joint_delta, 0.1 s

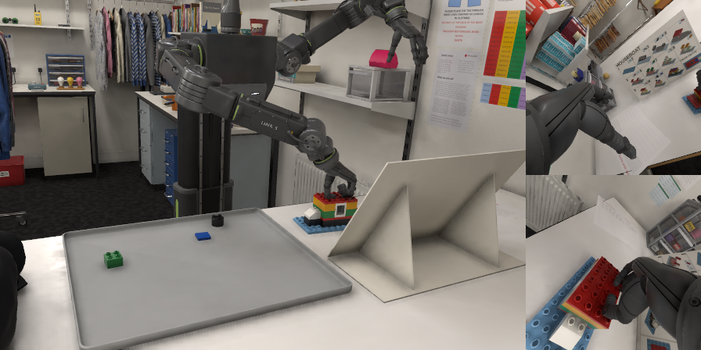R joints 80 19 -103 72 104 -38 -30, 562 18 73, 1 -1 -100, 29 96 0, 8, tips 14 25 88, 15 55 90, 5 37 60, -8 34 54, -18 33 49. L joints -17 124 36 108 103 -63 39, 495 298 425, 0 0 -100, -100 0 0, 81, tips 13 10 103, 18 -89 104, 3 -89 105, -11 -90 102, -24 -88 86. Torso joints 891. Base. Camera 1326 -808 471, -76 58 -29, 59 81 5

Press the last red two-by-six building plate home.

R479491503477507503476492t501504500i500498500m500500497r500500499l501500499 L494504502491504501495500 T499 B500500500
